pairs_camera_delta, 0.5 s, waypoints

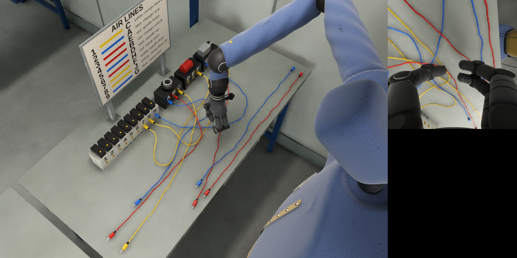R 91 -21 1553, -2 62 79, 45 70 -55, 23, tips 0 -23 158, 15 22 160, -15 22 160. Base. Camera 2230, 0 -56 -83

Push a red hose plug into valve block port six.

position x=-45 y=+168 z=-111 rotation rx=+3.2 ry=-16.5 rz=-24.2 grip=+1 thumb thumb_x=+0 thumb_y=+0 thumb_z=+0 index index_x=+0 index_y=+0 index_z=+0 middle middle_x=+0 middle_y=+0 middle_z=+0 | base forward=+0 left=+0 turn_left=+0.0
